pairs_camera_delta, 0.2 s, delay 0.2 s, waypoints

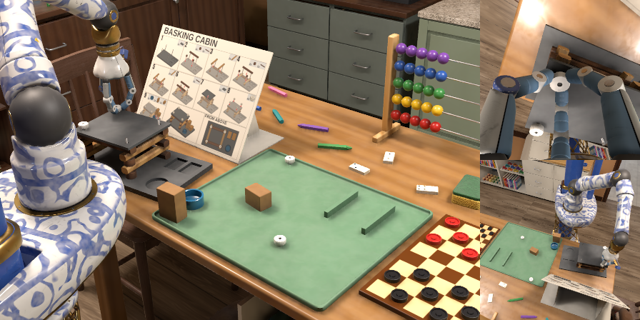R -332 -144 1761, 4 87 49, 73 31 -61, 18, tips 0 -17 146, 15 8 145, -14 11 146. Base. Camera 840, -4 -87 -48

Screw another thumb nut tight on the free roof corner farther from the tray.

position x=+0 y=-1 z=-1 rotation rx=+0.0 ry=+0.7 rz=+0.4 grip=-11 thumb thumb_x=+0 thumb_y=-1 thumb_z=+0 index index_x=+0 index_y=+1 index_z=+0 middle middle_x=+0 middle_y=+1 middle_z=+0 | base forward=+0 left=+0 turn_left=+0.0
